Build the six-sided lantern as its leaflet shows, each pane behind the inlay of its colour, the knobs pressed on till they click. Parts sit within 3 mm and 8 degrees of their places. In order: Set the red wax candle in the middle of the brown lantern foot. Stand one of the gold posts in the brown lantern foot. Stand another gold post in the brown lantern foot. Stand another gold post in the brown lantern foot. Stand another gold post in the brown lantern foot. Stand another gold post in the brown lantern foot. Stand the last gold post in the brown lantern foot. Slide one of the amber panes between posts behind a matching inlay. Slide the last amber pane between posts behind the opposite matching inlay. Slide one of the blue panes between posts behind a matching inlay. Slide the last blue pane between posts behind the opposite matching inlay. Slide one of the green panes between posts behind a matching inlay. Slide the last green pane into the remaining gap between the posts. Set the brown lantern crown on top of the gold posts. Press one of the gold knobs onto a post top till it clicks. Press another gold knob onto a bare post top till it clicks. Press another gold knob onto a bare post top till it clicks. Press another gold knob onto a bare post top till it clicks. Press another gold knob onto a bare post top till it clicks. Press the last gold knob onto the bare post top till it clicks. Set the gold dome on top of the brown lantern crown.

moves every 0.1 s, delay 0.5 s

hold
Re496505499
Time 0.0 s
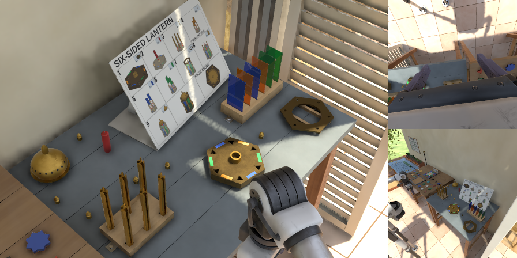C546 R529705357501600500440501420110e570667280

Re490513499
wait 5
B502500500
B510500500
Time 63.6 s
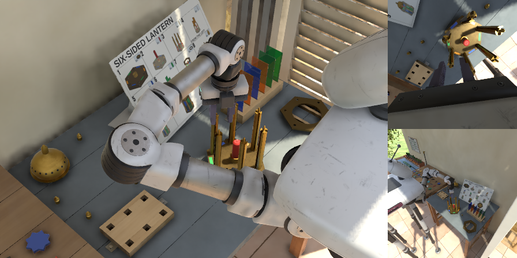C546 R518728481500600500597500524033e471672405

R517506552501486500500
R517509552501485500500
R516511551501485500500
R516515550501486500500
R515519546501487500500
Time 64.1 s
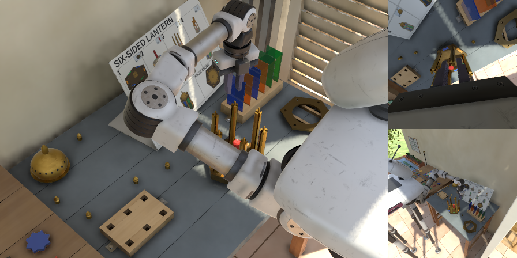C546 R528728511501600499586500551021e480671433

R510521534501489500500
R506519520501492500500
R502512509501496501500
R500505503
R499501500500500500500
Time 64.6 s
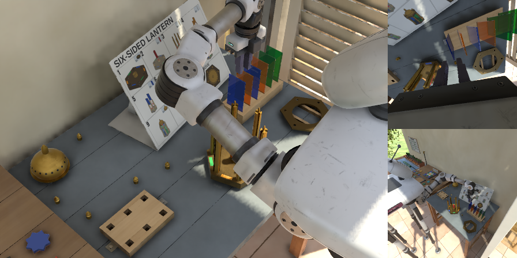C546 R536735535501600499572500570021e495675456

hold
R500500500
hold
hold
hold
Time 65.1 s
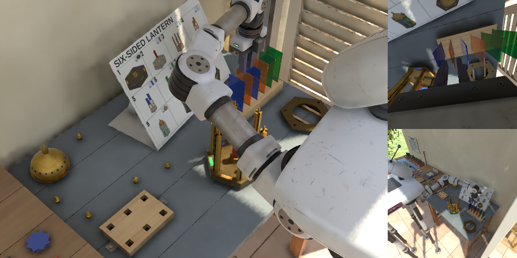C546 R537740541500600499566500575021e499678460

hold
R501500500
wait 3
R500511499
R500522499
R500530499
R500531500
R500526500
R500518500
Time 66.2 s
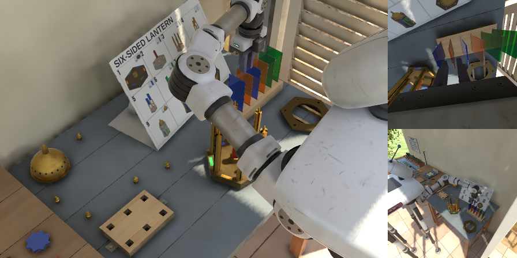C546 R538742540500600499567500575021e498679460

R500510500
hold
hold
R500499500500500500479
hold
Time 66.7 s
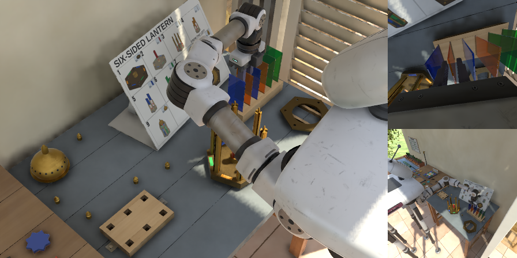C546 R538755540500600499567500575021e497685461

hold
hold
hold
hold
hold
hold
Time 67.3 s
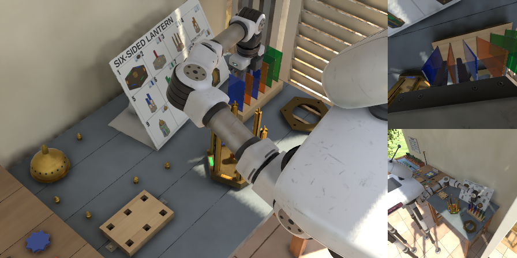C546 R538756540500600499567500575008e497686461

R500487500
R501474499
R504466496500498500500
R509464491500497499500
R516463481499495499500
R521462473499494498500
R521463466498493498500e492482484
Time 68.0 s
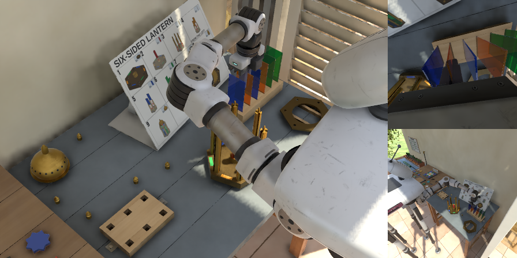C546 R538751540500600499567500575002e497683461

R516464462498493498500e487493484
R509464460498493498500e484493480
R501465458498493498500e484486474
R493466458498492498500e482486469
R484468459498492498500e478499469
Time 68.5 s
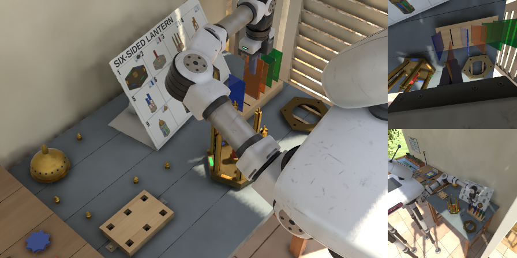C546 R546731529503600499559499581002e496672455

R474472462498493498500e476504467
R468478466498493499500e478501464
R471487474498494499500
R477496483498496499500
R487500492
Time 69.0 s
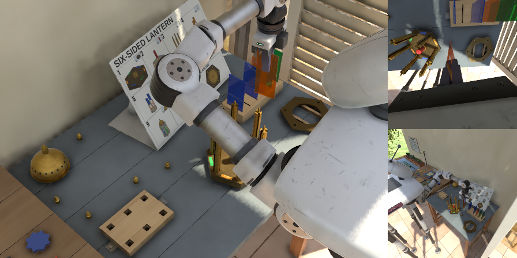C546 R547714510506600498548499587002e486668440

R495500498
hold
hold
R500505501
R501510501
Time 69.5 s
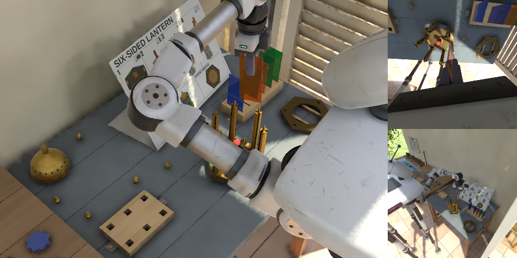C546 R533707496508600496539501592002e478669427

R501511500
R501510499
R501508499
R500507500
R498504501
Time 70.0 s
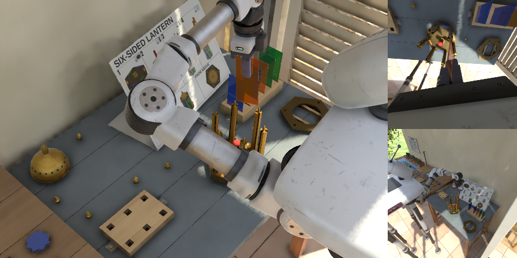C546 R533709496508600496539501592002e478669427

R497502501
R498503501501500501500
R501505500
R503505499501500502500
R503504499501500502500
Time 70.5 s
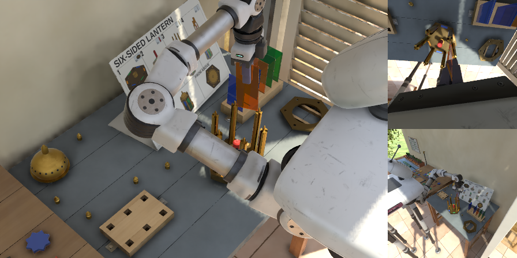C546 R533713495508600496540501592002e477671427

R502502499501500502500
hold
R500499500
hold
hold
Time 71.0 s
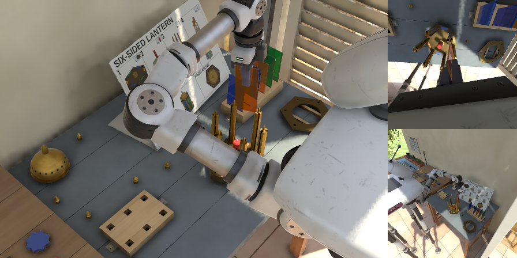C546 R534715495506600497540500592002e477671426

hold
R502511499501500502500
R504524498502500505500
R504538498
R502546499e494520504
R500549500e493525504
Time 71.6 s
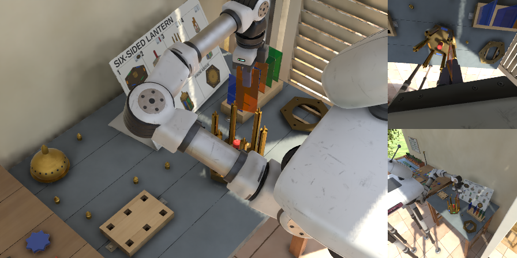C546 R534715495505600498540500592002e477671426

R500548500e495523504
R500539500e496519503
R500528499
R500519500
R500513500
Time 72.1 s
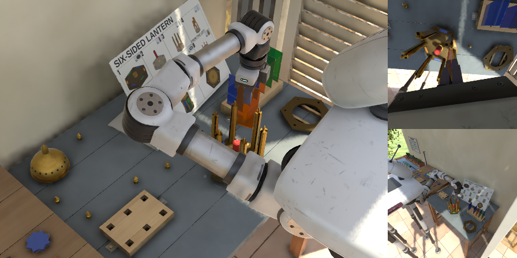C546 R535735495501600499540501592002e475678428

R500506500
R500502500
hold
hold
R500502500500500500519
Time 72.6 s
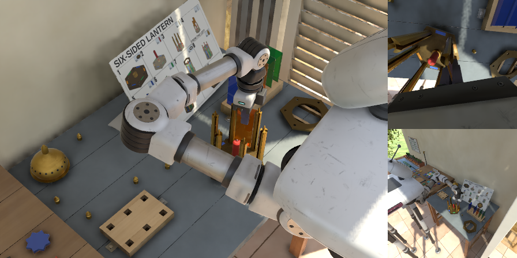C546 R535750494501600499540500592002e474685429

hold
hold
hold
hold
hold
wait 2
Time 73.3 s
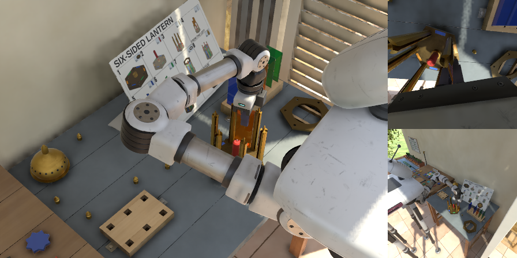C546 R535751494501600499540500592021e474685429

hold
R500488500
R500475500
R500467500
R500467501
R502472509500502500500
R505480518500503500500
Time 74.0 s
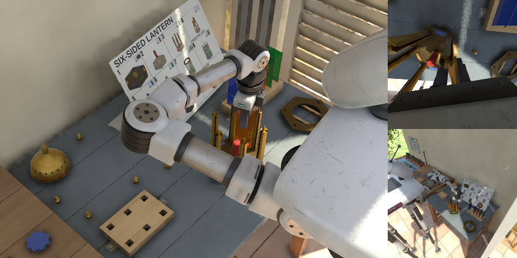C546 R535749494501600499540500592021e474684429

R509486532500505500500
R511491544500506500500
R513495550500507500500
R514497551500507500500
R514500551500507500500e529508539
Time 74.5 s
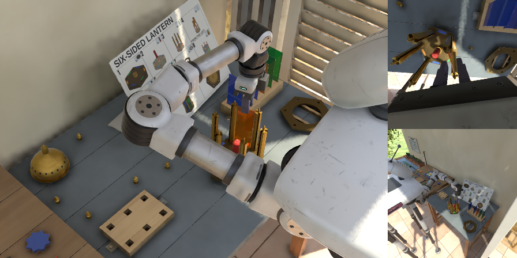C546 R536734497501600500541500591021e477677431

R513502551501507500500e531510538
R513505551501508500500
R513506551501508501500
R513511549501507501500
R512515545501506500500
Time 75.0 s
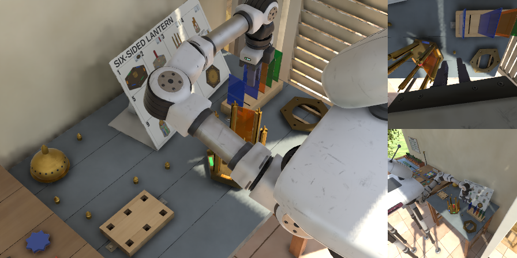C546 R542730521501600499551501586021e490678452

R508519532501505500500
R504519519501504500500
R501512508
hold
hold
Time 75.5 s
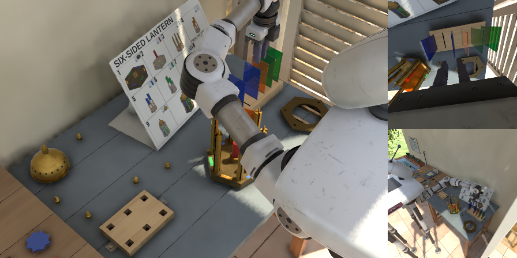C546 R548734548500600498563501578021e510683470

R500500500
R500502501
R500511500
R500521500
R500529500
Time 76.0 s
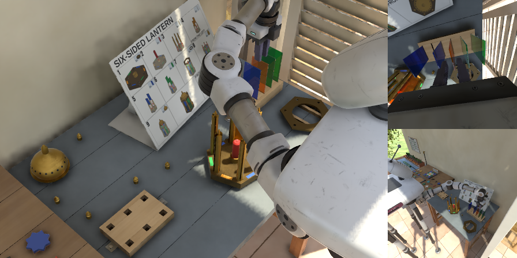C546 R550740555500600499566501575021e514687473

R500531500
R500526500
R500518500
R500510500
R500503500
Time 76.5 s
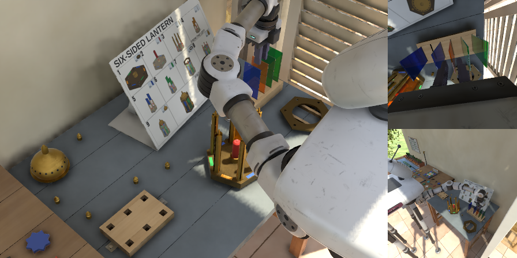C546 R550746555500600499566500575021e514690473

hold
R500499500500500500479
hold
hold
hold
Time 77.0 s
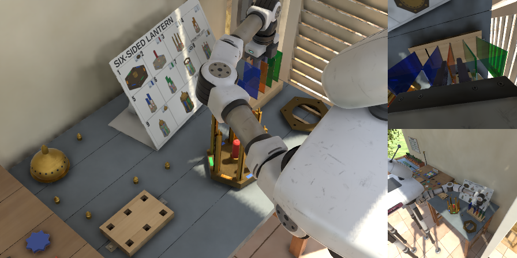C546 R550756555500600499566500575021e513694473

hold
hold
hold
hold
R500488500
R500474500
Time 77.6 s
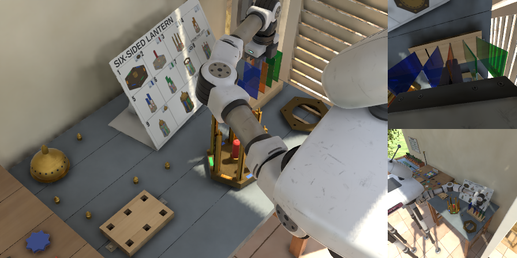C546 R550756555500600499566500575002e513694473

R501462500500499500500
R501458500500498501500
R500451500500497501500
R499448500500496501500
R499448499500496501500
R499451496501497501500
R496457486501497501500
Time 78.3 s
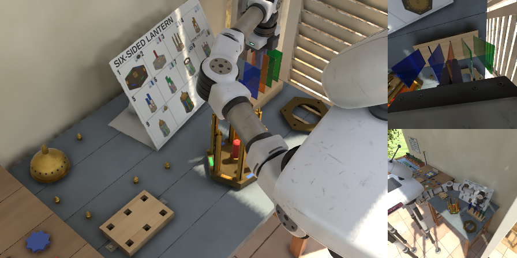C546 R550744555500600499565500576002e514687473

R492463473500497501500
R488471461500496501500
R486477454500496501500
R485483451500496501500e462488466
R485486449500496501500
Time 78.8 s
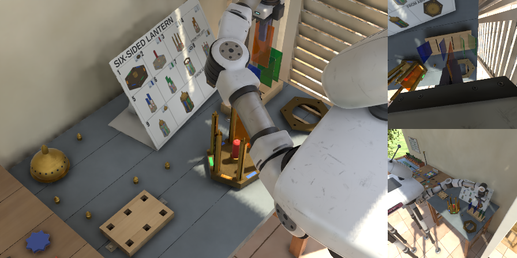C546 R550718554498600500560501580002e517674470

R485489448499496500500
R485491448499496500500
R484493448500496501500
R484495447500496501500
R485497447500496500500
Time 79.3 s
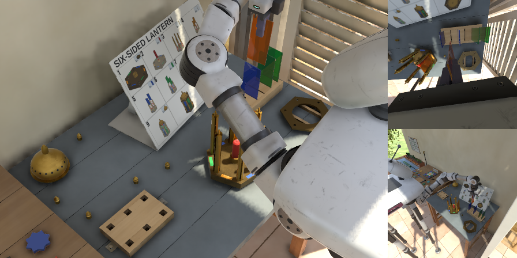C546 R543704531496600502555501584002e498665453

R485498447500496500500e477501456
R484500447500496501500e479504456
R484503447499496501500
R485507448499496501500
R486510451500497500500
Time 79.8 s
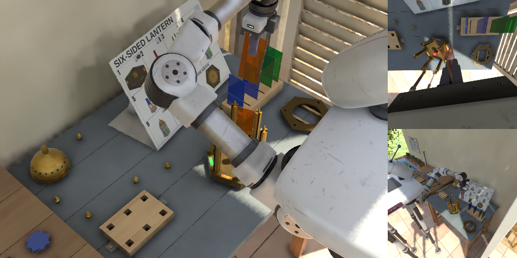C546 R535700501495600503548500588002e484661430

R489514464500497500500
R493515478
R497510490500499500500
hold
hold
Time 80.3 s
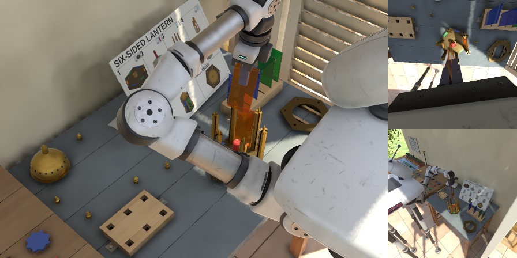C546 R528702475493600503542501591002e474664405

hold
R500505500
R500510500
R499511500e497508502
R498509501
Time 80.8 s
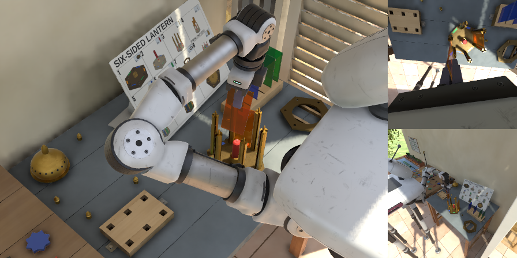C546 R525706467493600503540500592002e472667399

R499508501
R500507500
R502504499
R503502499
R502503499
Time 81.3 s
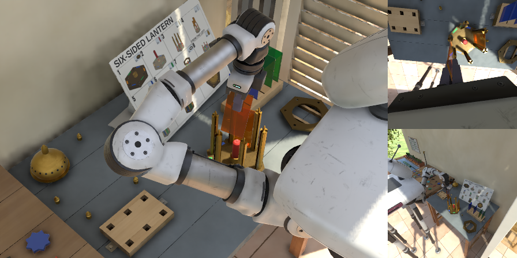C546 R525710467493600503539500592002e471669399

R499505500499500499500
R497505501499500498500
R497504501499500497500
R498502501499500498500
hold
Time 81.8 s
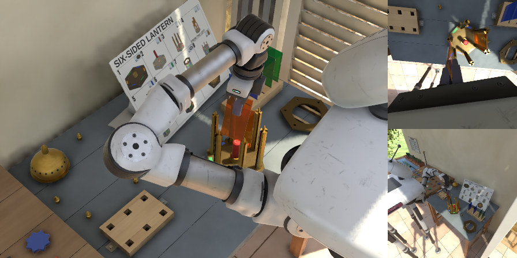C546 R526713467493600503540500592002e471670399

hold
hold
R498511501499500497500
R496524502498500495500
R496537501
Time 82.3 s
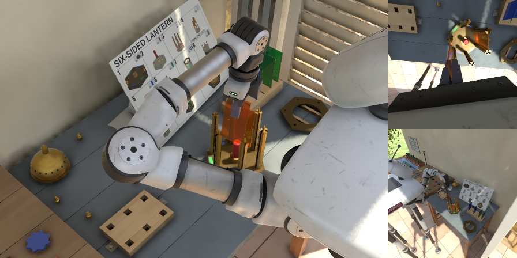C546 R525715467496600501540500592002e470672399

R498545501e493524499
R500549500500500500500e494526501
R500548500
R500539500
R501528499
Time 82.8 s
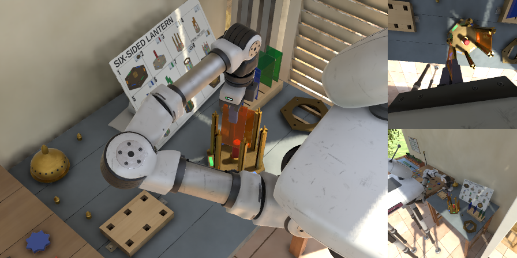C546 R523724468500600499540500592002e468678398

R500519500
R500513500
R500506500
hold
R500501500
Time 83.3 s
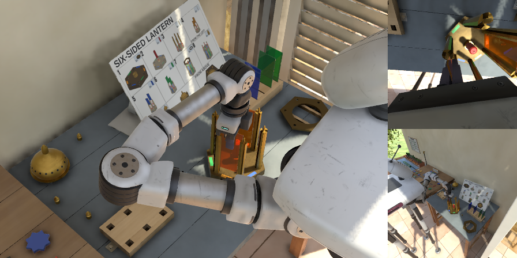C546 R524746467501600499540500592002e466689399

hold
R500501500500500500519
hold
hold
hold
R500501500
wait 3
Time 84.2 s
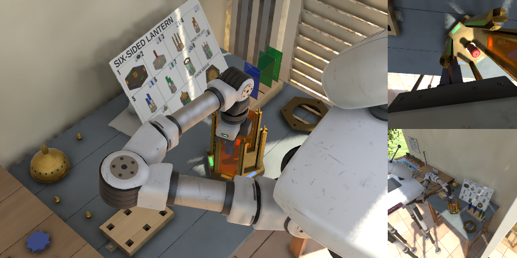C546 R524750467501600499540500592002e466690399

R500487500
R500474500
R500466500
R500464502e503486502
R501468511500502500500
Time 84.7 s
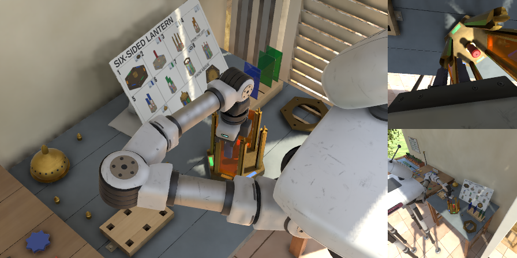C546 R524750467501600499540500592021e466690399

R503474522500504500500
R505482536500505500500
R507488548500506500500
R508494554500507500500
R507498555500507500500
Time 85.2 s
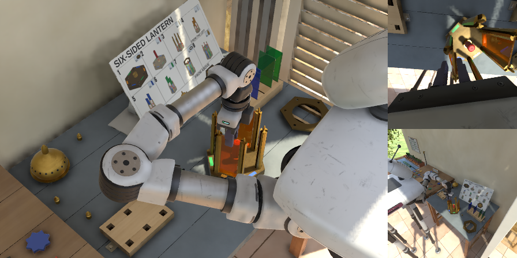C546 R524735468501600500540500592021e467683400

R507502555501507500500e516505547
R507504555501507500500
R507508555501507500500
R507511554501507500500
R507515553501507500500
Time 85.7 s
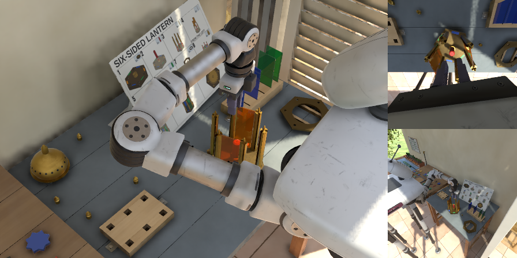C546 R526728491501600499550501587021e473679423

R506519549501507501500
R504521535501506501500
R502520521
R500513509501502500500
hold
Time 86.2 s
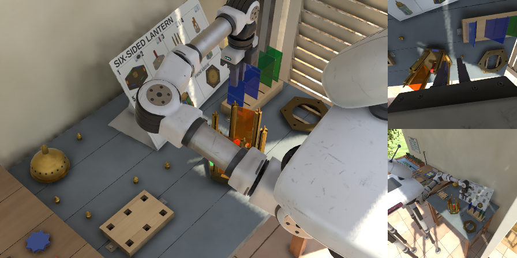C546 R530731520501600499560501580021e484683447

R500501500
R500500500
R500502500
R500511500
R500522500
